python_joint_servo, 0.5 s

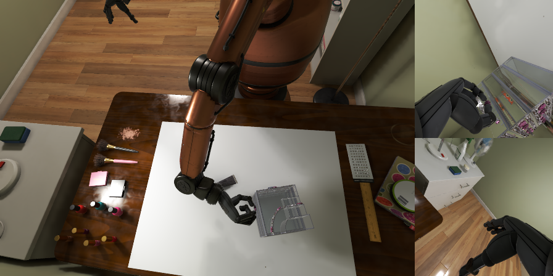R joints -45 64 -22 91 -70 17 98, 545 98 303, 0 0 -100, 100 0 0, 81, tips 13 -10 103, 18 89 104, 3 90 105, -11 90 102. L joints 68 85 -11 43 99 -80 -115, 14 687 131, -93 -27 -23, 28 -96 0, 5, tips 15 -26 90, 15 -49 91, 5 -37 54, -8 -36 49. Torso joints 291. Camera 81 797 817, 14 -43 -89, -99 -14 -9
right.servo_j([-0.786, 1.119, -0.389, 1.591, -1.228, 0.301, 1.717])
right.gripper.move(0.081)
right.move_thumb(0.013, -0.010, 0.103)
right.move_index(0.018, 0.089, 0.104)
right.move_middle(0.003, 0.090, 0.105)
right.move_ring(-0.011, 0.090, 0.102)
left.servo_j([1.178, 1.487, -0.184, 0.757, 1.729, -1.393, -2.011])
left.gripper.move(0.005)
left.move_thumb(0.015, -0.026, 0.090)
left.move_index(0.015, -0.049, 0.091)
left.move_middle(0.005, -0.037, 0.054)
left.move_ring(-0.008, -0.036, 0.049)
torso.move(0.291)

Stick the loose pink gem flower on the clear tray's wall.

right.servo_j([-0.787, 1.117, -0.390, 1.593, -1.228, 0.301, 1.717])
left.servo_j([1.193, 1.451, -0.196, 0.853, 1.710, -1.359, -1.950])
left.gripper.move(0.000)
left.move_thumb(0.015, -0.030, 0.089)
left.move_index(0.016, -0.046, 0.090)
left.move_middle(0.005, -0.038, 0.055)
